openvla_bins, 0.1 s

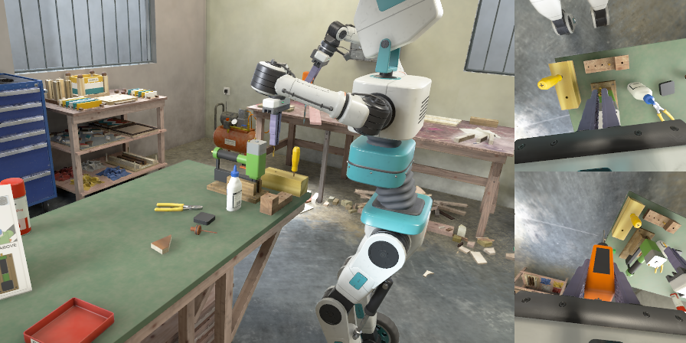R 198 -345 1721, -45 78 43, -32 31 -89, 42. L 64 -114 1561, -5 94 35, -52 27 -81, 8. Base. Camera 1429, 5 -94 -35

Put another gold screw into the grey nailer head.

128 128 128 128 128 128 63 122 112 130 128 128 128 13 128 128 128
